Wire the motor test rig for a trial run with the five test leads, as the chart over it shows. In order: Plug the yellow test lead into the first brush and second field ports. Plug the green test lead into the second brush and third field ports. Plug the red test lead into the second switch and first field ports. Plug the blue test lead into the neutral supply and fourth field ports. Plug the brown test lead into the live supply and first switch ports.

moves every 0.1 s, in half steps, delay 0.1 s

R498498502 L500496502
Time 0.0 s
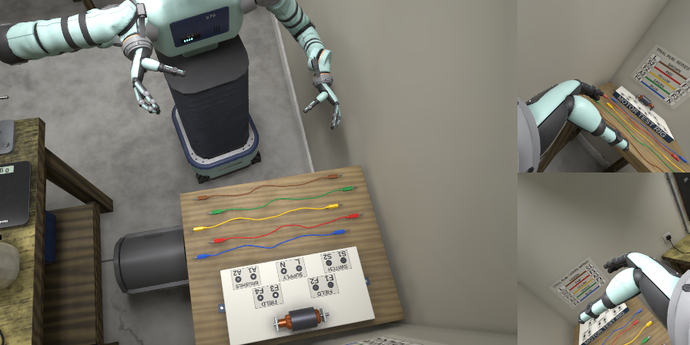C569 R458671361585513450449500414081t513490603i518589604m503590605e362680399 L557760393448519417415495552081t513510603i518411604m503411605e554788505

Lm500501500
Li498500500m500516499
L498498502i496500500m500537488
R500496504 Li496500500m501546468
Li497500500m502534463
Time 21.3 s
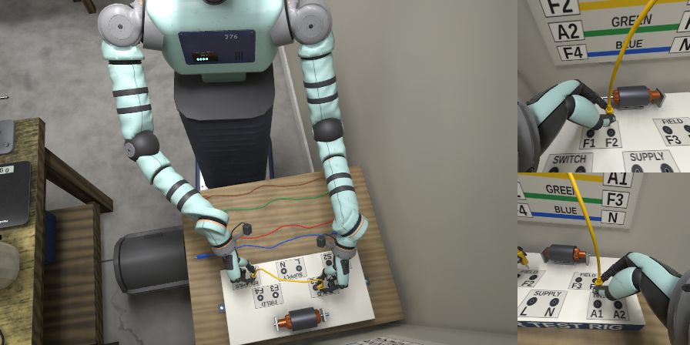C569 R503767273563577488481500402000t512531605i513551606m505538553e428730356 L550767265444576469451500587001t513471604i514451606m505462553e558741373

Lm500500501
hold
hold
R498496504500500498500
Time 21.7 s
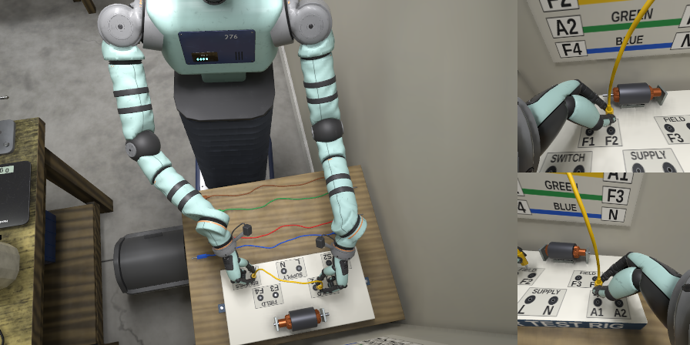C569 R503768273563577488481500402001t512531605i513551606m505538554e429731357 L550768265444576468451500587002t513471604i513451606m505462554e558741373

hold
L498496504
hold
hold
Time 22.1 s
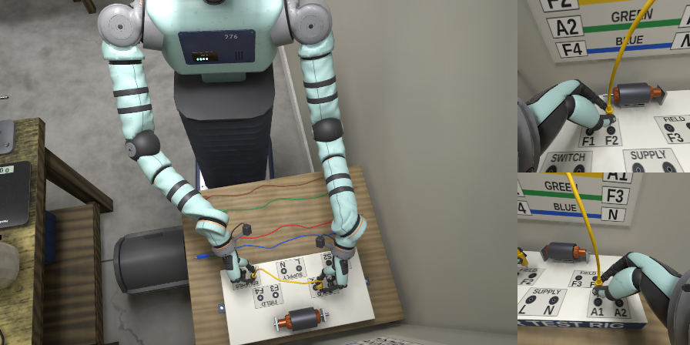C569 R503768273564576488481500402001t512531605i513551606m505538554e428731357 L550768265444577468451500587002t513471604i513451606m505462554e558741374

R498502504500500502500 L496502504
R498506504 L496508506498500500500
R498506504498500502500 L496510506
R498506506498500502500 L496510504
R498508506500500502500 L496510504
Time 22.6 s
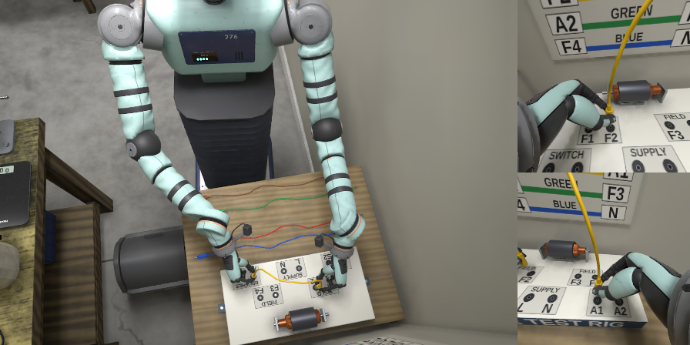C569 R503770274562577488481499402001t512531605i513551606m505538554e429731357 L550770266444576468451501587002t513471604i513451606m505462554e557742374

R498510504 L498510502
R498510502 L498510502
R498510502 L498508502
hold
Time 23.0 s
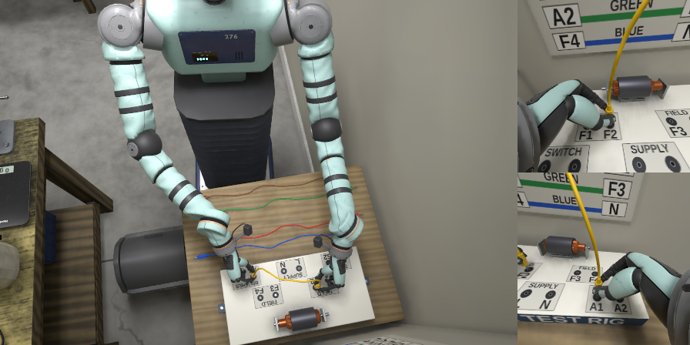C569 R503772274562578488481499402001t512531605i513551606m505538554e430732357 L550773266444576468451501587002t513471604i513451606m505462554e557742375

hold
R498498504
hold
hold
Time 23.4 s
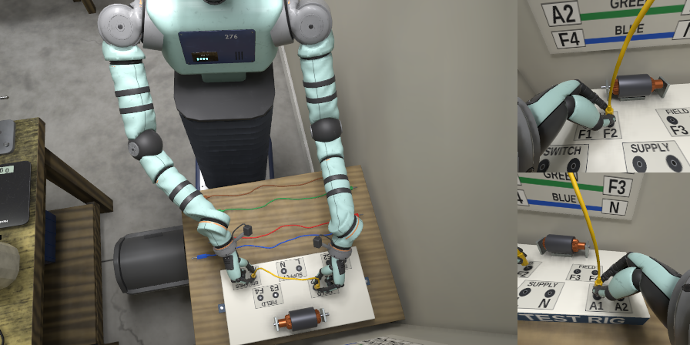C569 R503773274562578488481499402001t512531605i513551606m505538554e430732358 L550774266444576468451501587002t513471604i513451606m505462554e557742375

hold
R498500502 L498500502
R498502502t500513495i502488496m500499501 L498502502t501488496i502512496m500501501
R498506502t501520491i504481492 L498504502t501482494i503518493m500500501
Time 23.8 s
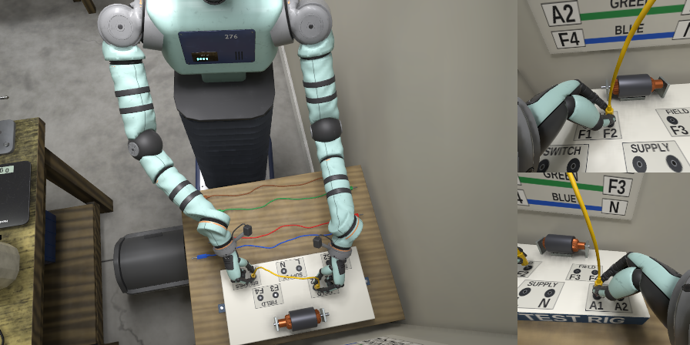C569 R502773274562578488481499402001t513531605i513551606m505538554e430732358 L550774266444576468451501587002t513471604i513451606m505462554e557742374

R498510502t502528486i505473486 L500510502t502479492i504521491m500500499
R498514502t503531484i503469483m500501499 L500514502t503476489i505524488
R498516500t504533481i501467480 L500514502t503473487i506528485
R498514500t507535478i505464476 L500514502t504470484i507531482
